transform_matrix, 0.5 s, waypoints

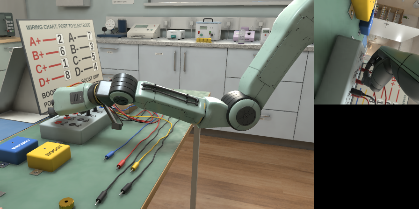R 789 185 796, 67 -62 -40, 70 71 6, 0, tips 22 42 129, 25 66 131, 8 54 76, -13 52 68. Base. Camera 235 881 1084, 31 -90 -30, -94 -33 1
matrix: -0.245 0.701 0.670 0.789 0.323 0.711 -0.625 0.185 -0.914 0.064 -0.401 0.796; gripper: 0.000; thumb: 0.022 0.042 0.129; index: 0.025 0.066 0.131; middle: 0.008 0.054 0.076; ring: -0.013 0.052 0.068
base: 0.000 0.000 0.000

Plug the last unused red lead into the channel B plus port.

matrix: -0.246 0.701 0.669 0.789 0.323 0.711 -0.625 0.185 -0.914 0.062 -0.401 0.782; thumb: 0.024 0.059 0.119; index: 0.029 0.050 0.120
